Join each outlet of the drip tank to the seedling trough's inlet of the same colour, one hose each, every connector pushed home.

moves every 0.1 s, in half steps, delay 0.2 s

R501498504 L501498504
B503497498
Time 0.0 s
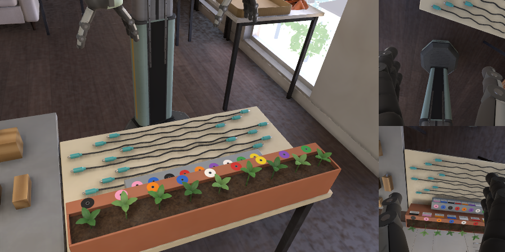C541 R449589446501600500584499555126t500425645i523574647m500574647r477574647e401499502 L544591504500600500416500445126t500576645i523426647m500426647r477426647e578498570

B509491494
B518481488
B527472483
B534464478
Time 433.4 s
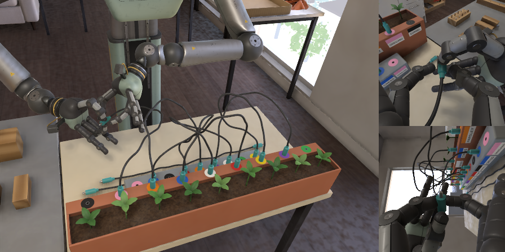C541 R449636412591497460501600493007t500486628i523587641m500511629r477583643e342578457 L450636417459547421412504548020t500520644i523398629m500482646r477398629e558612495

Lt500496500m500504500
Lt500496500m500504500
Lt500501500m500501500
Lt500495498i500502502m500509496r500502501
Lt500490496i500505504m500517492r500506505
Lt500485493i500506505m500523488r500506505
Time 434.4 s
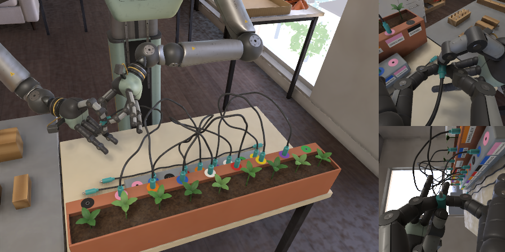C541 R449636412591497460501600493007t500486628i523587641m500511629r477583643e342578457 L450636417459547421412504548008t500515644i523404635m500489646r477405635e558612495

Rt500512493i500501499m500479486 Lt500483492i500507504m500526486r500507504
Rt500504498i500501500m500492496 Lt500474486i500505503m500538475r500507504
Rt500499500m500499500 Lt500473485i500506503m500540473r500507504
Ri500501499m500499500 Li500507504m500540472r500507504
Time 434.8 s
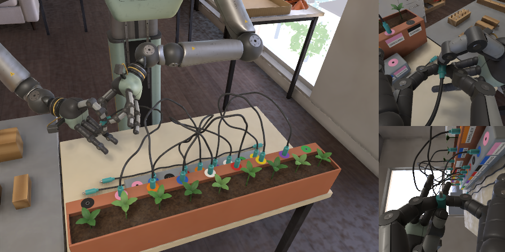C541 R449636412591497460500600493007t500486628i523586642m500511630r477583643e342578457 L450636417459547421412504548007t500514644i523412640m500489646r477413640e558612495

Rm500500499 Lr500506503
Rt500500499i500499501m500500499 Lt500473485i500506503
Rt500498499i500498502m500502499
Rt500493501i500505497m500508500r500506496
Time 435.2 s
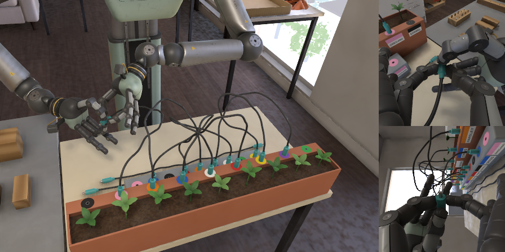C541 R449636412591497460501600493011t500484628i523587641m500512630r477583643e342578457 L450636417459547421412504548007t500514644i523418644m500489645r477420644e558612495

Rt500492501i500509494m500509500r500511493
Rt500494501i500511492m500507501r500512492
Rt500498500i500507495m500502500r500512491
Rt500501500m500500501r500510492
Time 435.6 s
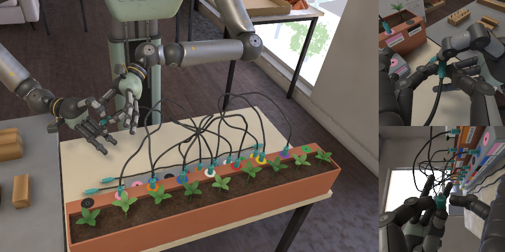C541 R449636412591497460501600493023t500478629i523592638m500519630r477590639e342578457 L450636417459547421412504548007t500514644i523421645m500489645r477421645e558612495

Ri500504496r500508494
Ri500505496
Ri500506495
Rr500501499
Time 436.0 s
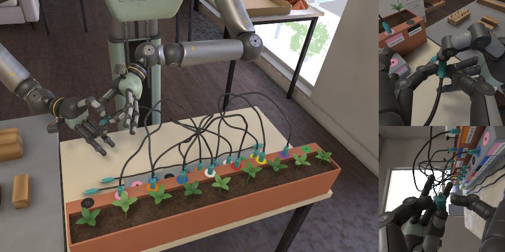C541 R449636412591497460501600493025t500478629i523597634m500521631r477601630e342578457 L450636417459547421412504548007t500514644i523421645m500489645r477421645e558612495

R497498503
R489498500
R477498498
R462498495 L502498505
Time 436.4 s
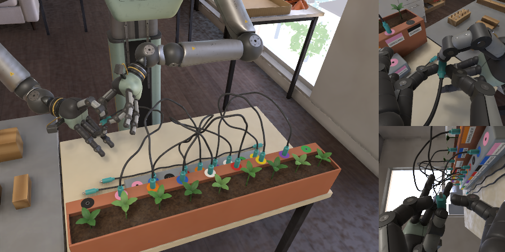C541 R448636412591497460501600493024t500478629i523603629m500520631r477602629e341578457 L450636417459547421412504548007t500514644i523421645m500489645r477421645e558612495

R445498493 L505498510498502499500
R427498491 L507498511498506495500
R415498489 L509496510498510489500
R413502488503502503500 L509494503495518479500
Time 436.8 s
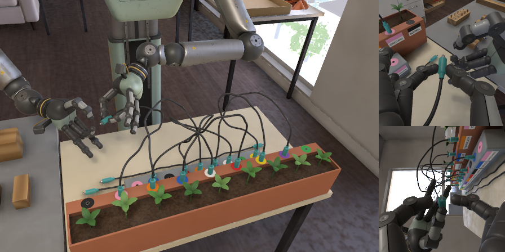C541 R438636410591497460500600493024t500478629i523603629m500520631r477603629e338575461 L451636418459547422413505549007t500514644i523421645m500489645r477421645e559611495

R422504492508506507500 L510492497492528469500
R443506495518510515500 L511490493491532465500e510456472
R463508497526514522500 L510490495492534463500e506448464
R478510501531516528500 L509490493491534461500e501446462
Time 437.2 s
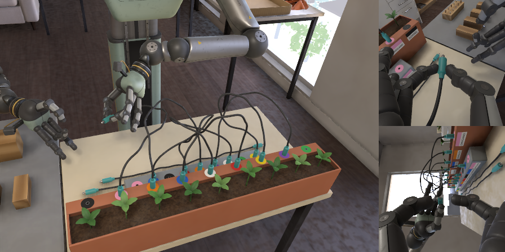C541 R420638408590503457496600498024t500478629i523603629m500520631r477603629e333570468 L453635418456551426424522561007t500513644i523421645m500489645r477421645e562608494

R484512503534516531500 L509490493491536461500e496446463
R486512504535518533500 L509490493491536461500e494444464
R489514502535518533500 L507490492492534463500e489444464
R489514502535518533500 L507490492491534461500
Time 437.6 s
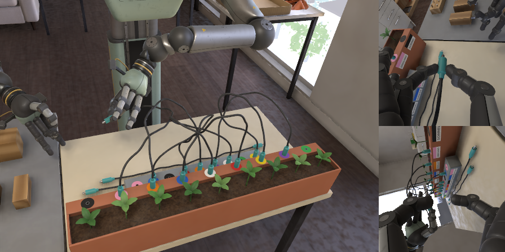C541 R415642407579535450475593526024t500479629i523603629m500520631r477603629e326558483 L455633416453561436457548576007t500513644i523421645m500489645r477421645e563594485

R487514502536518532500 L507490492491534461500
R487514502536518532500 L507490492492534463500
R487514500535518533500 L507490492491534461500
R490514499535518533500 L506492494491534461500
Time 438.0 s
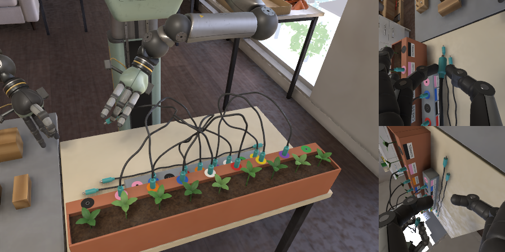C541 R412646406560565453461575554024t500479629i523603629m500520631r477603629e325556486 L456632413457570443493561579007t500513644i523421645m500489645r477421645e560582478

R490514499536518532500 L508494494492534461500e471442473
R490516499536518532500 L508500496495532460500e465444473
R489516496535520533500 L506508500496530458500
R489516496536520532500 L505516504496528458500
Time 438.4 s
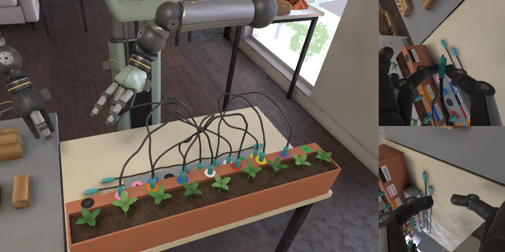C541 R409649406539585465455551573024t500479629i523603629m500520631r477603629e327558478 L458631412464577448527562574007t500513644i523421645m500489645r477421645e555573474

R491516497536518532500 L505518504496528456500
R492516497534518531500 L505520504499528455500
R494516498532516528500 L506522506499526455500
R498512499524512521500e557508433 L506522506497526454500e425470484
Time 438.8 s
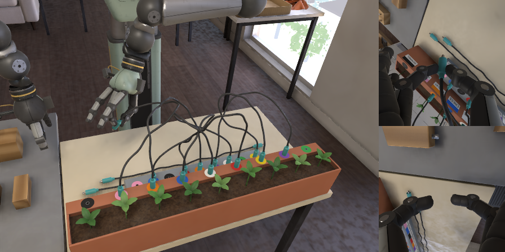C541 R405654405514598485458520589024t500479629i523603629m500520631r477603629e337563460 L459635412480586453561549563007t500513644i523421645m500489645r477421645e545564468

R499508502516508516500e544500452 L504522508497528454500e421470489
R499502504507504509500 L504522508499528455500e420472493
R501500504503502503500 L505522504498526457500e414464497
L510520489498522463500e426474499
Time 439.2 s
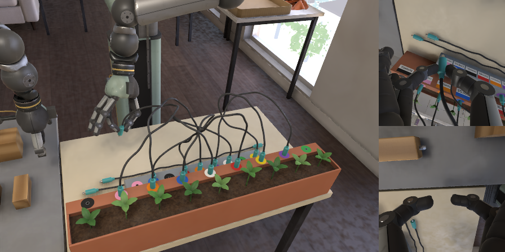C541 R404656405499600499464501593024t500479629i523603629m500520631r477603629e348565447 L460641413500589454585524547007t500513644i523421645m500489645r477421645e530557465

L517514470497518471500e453492502
L526508444498512482500e472504501
L534504421499504491500e491520501
L537504413e496522501
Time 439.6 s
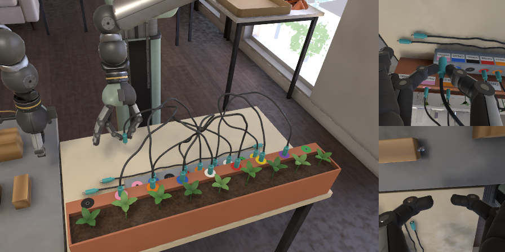C541 R404656405499600500465500594024t500479629i523603629m500520631r477603629e349566446 L464645405516586452595500532007t500513644i523421645m500489645r477421645e514552465

L534510415
L529514423
L524518437
L518518454
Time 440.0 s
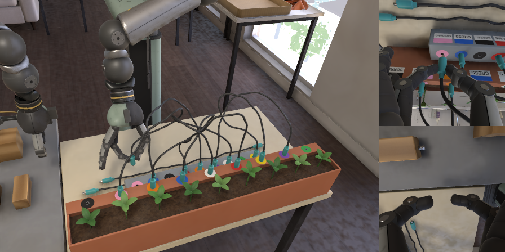C541 R404656405499600500465500594024t500479629i523603629m500520631r477603629e349565446 L472647387517586453595499532007t500513644i523421645m500489645r477421645e512557464

L511512474499502502500e489528502
L508504490e494524500
hold
hold
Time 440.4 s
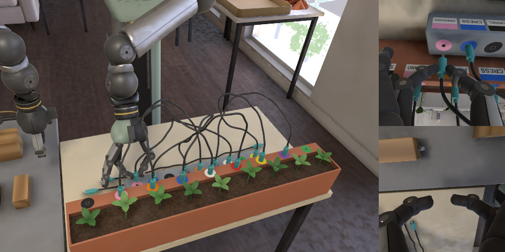C541 R404656405499600500465500594024t500479629i523603629m500520631r477603629e349565446 L475650379516587453595499532007t500513644i523421645m500489645r477421645e509561465

hold
L501498503
hold
L502500505498500499500
L502504507496500501500
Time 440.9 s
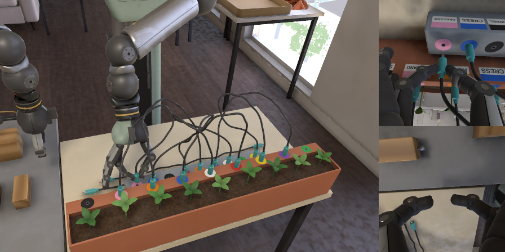C541 R404656405499600500465500594024t500479629i523603629m500520631r477603629e349565446 L475651379516586452595500532007t500513644i523421645m500489645r477421645e510562465

L501508509492500504500
L500508511492500504500
L500508511492500504500
L501508509493500502500
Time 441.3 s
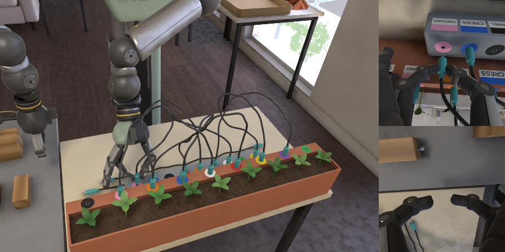C541 R404656405499600500465500594024t500479629i523603629m500520631r477603629e349565446 L475652380515584449595502532007t500513644i523421645m500489645r477421645e514563464

L500508506495500502500
L501508504
L503506503
L501506503
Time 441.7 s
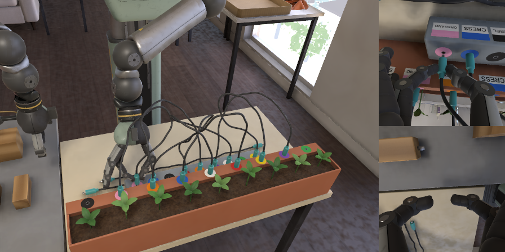C541 R404656405499600500465500594024t500479629i523603629m500520631r477603629e349565446 L475655381514583446595505531007t500513644i523421645m500489645r477421645e516564464

L501506504
L501508504
hold
L502506501
